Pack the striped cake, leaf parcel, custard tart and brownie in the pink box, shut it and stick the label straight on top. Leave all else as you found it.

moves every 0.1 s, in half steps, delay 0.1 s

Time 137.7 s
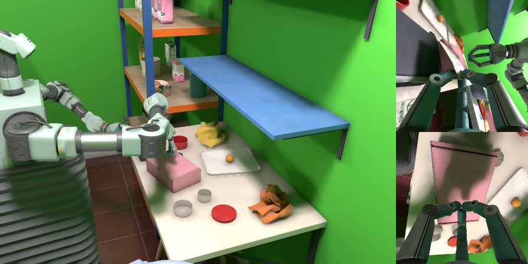C526 R470676565518597513595479523003t500489644i507504643m492505643e462620487 L429677599589510456513401504000t500509646i506497646m494497646e322643659

R530494522503544511500t500496502i505503503 L567484447491490518500e614480500
R534492527503554513500 L578486437490486522500e635478488
R538492528503560513500 L590486428488482524500e652480476
R538492528503560513500 L594490420487480526500
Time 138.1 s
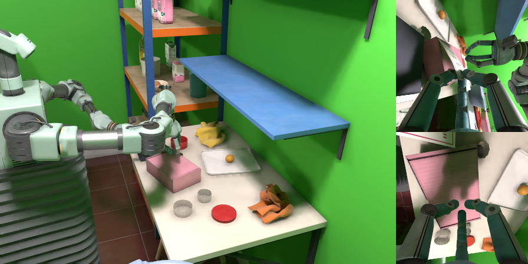C526 R476675570514599510599487492014t500484647i513507647m487507646e461620493 L443675588591517461523403511000t500509646i506497646m494497646e340641659

R533492525503550511500 L597494419487480526500
R523494516502536509500 L595498419488480524500
R512494509501520504500 L587500425489482520500
L575504432489482518500
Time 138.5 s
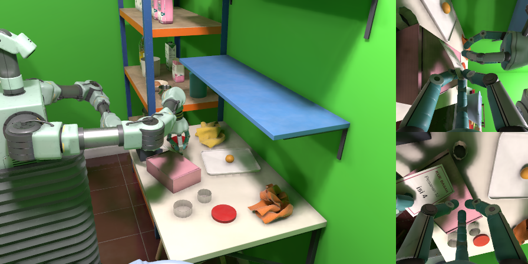C526 R482675574510599508594493466015t500484647i513507647m487507646e459620501 L457674577591527469534408520000t500509646i506497646m494497646e367639651

L559504447491486512500
R499496498 L540504463494490509500
L522502479
L509500490
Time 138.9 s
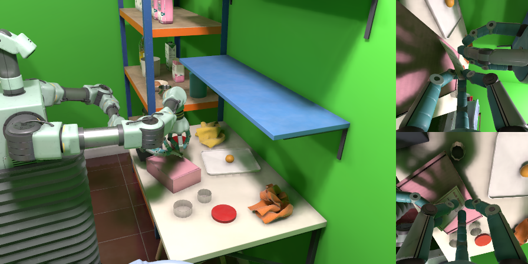C526 R482675575509599507592494462015t500484647i513507647m487507646e459620502 L469675567591533475539412528000t500509646i506497646m494497646e381640641

hold
hold
hold
R497506497 L495504497498498501500
R495516495502500499500 L491514496493498502500
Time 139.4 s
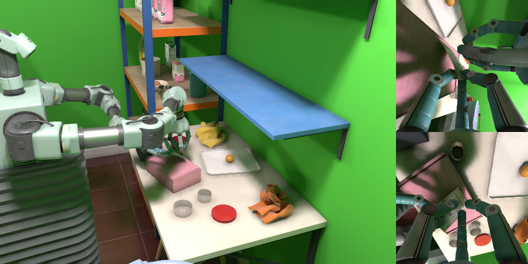C526 R482674575510599507592494462015t500484647i513507647m487507646e459620502 L470676566591533476540413529000t500509646i506497646m494497646e383641640

R493530494 L487524495493498504500
R493538494 L485530492
R491542494500500498500 L485528492498500501500
R493544494 L488526491
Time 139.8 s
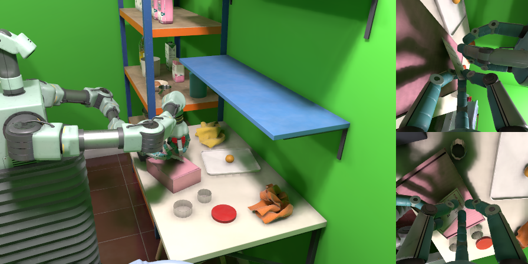C526 R482680574510599508592494462015t500484647i513507647m487507646e459623501 L468680565591534476541415533000t500509646i506497646m494497646e382644640

R495538497 L491514494
R497534497 L495506495e502502499
R498524500 Le504496499
R497516497
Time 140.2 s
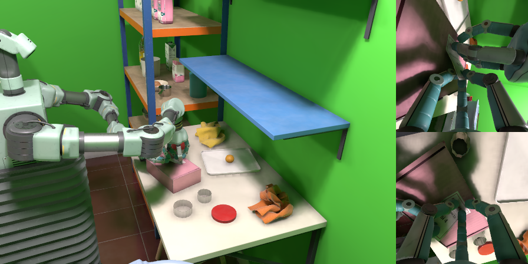C526 R481686574511599508592493462014t500485647i513507647m487507646e459628500 L467683565591534475541415533000t500509646i506497646m494497646e381647639

R499514498
Rm499500501
hold
Rt500497502
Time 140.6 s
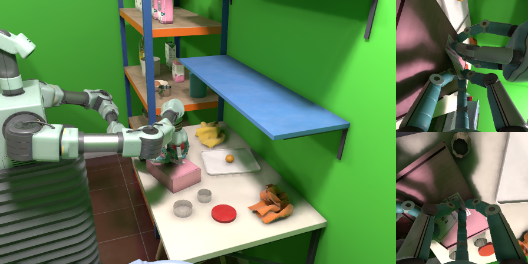C526 R481687574511599509592493462012t500487645i513507647m488507646e458628500 L467683565591534475541415533000t500509646i506497646m494497646e381646639

Rt500496502m498501502
hold
Rt500495502m497501502
Lt500494497i492504495m508504495
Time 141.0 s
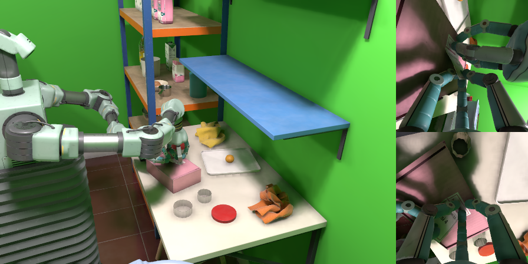C526 R481687574511599508592493462012t500486645i513507647m488507646e458628500 L467683565591534475541415533000t500509646i506497646m494497646e381646639

Rt500495503 Lt500498499i497501499m503501499
Rt500495503m496502503 Lt500501500i501500500m499500500
Rt500494503 Lt500502500i502499500m498499500
R499512498 L500498500t500503500i503498500m497499500
Rm495503503 Lt500504500i503498500m496498500
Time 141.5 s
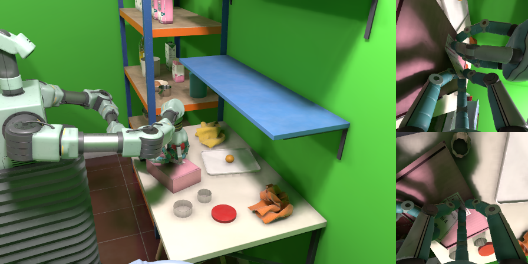C526 R481687574511599508592493462012t500486646i513507647m488507646e458628500 L467683564591534475541415533003t500511647i508496647m493496646e381646639

Rt500493503 Li505497500m495497500
Li506497500
Rm494504503 Li507498500
Rt500493503 Li507498501
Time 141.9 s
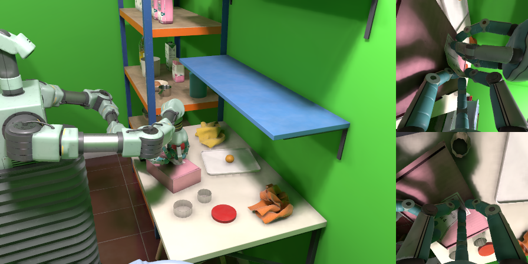C526 R481687574511599509592493462012t500486646i513507647m488506646e458628500 L467683564591534475541415533011t500515647i510493646m488493646e382646639

Li505499501
Rt500492504m493505503 Li502499501
Li500500501
Rt500491504 L499500498
Rm493505503 L495498497
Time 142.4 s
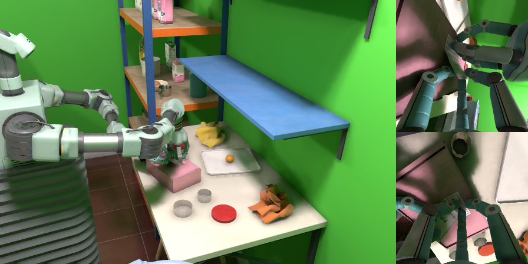C526 R481687574511599509592493462013t500486646i513507647m488507646e458628500 L467683565591534475541415533015t500515647i515492647m487493646e381646639

L489496493i499500500
Rt500490504m493505503 L484494490i499500500
L483494487i498500500
Rm493505503 L481494487
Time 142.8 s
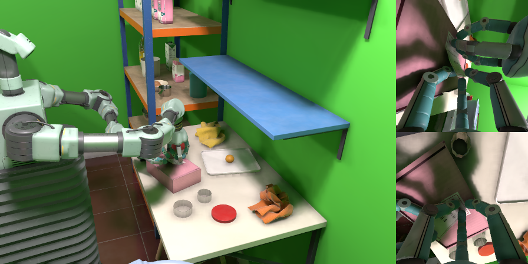C526 R481687574511599509592493462013t500486646i513507647m487507646e458628500 L465683564591534475541415533015t500515647i514492647m487493646e381647639

Rt500489504 L481494487
L479494486
L481494487
Rt500488504m493505503 L481494487
